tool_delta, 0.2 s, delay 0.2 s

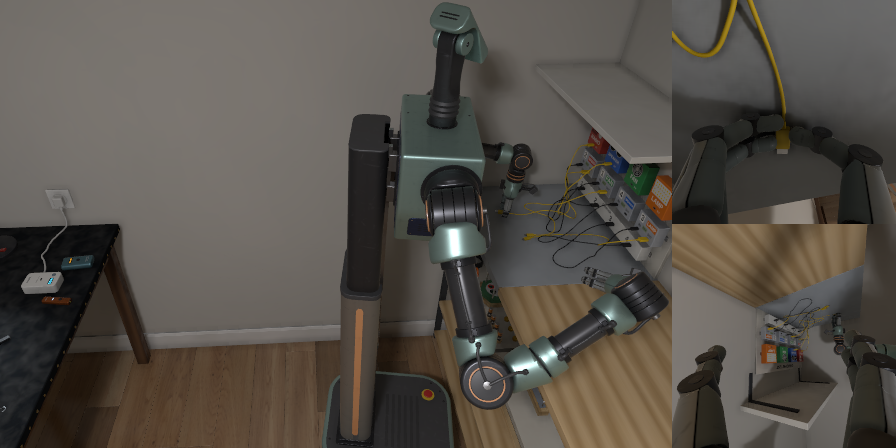R 640 810 843, 38 58 73, -89 0 46, 126, tips 0 -75 146, 12 74 147, -12 74 147. L 605 1094 1513, -4 100 2, -32 1 -95, 8, tips 0 13 128, 12 -9 131, -12 -14 130. Base. Camera 1096, 0 60 80, 100 0 0

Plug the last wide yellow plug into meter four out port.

R500499501500500500500t500500500i500500500m500500500 L501499501500500500492t500498500i500503498m500503500 B500500500
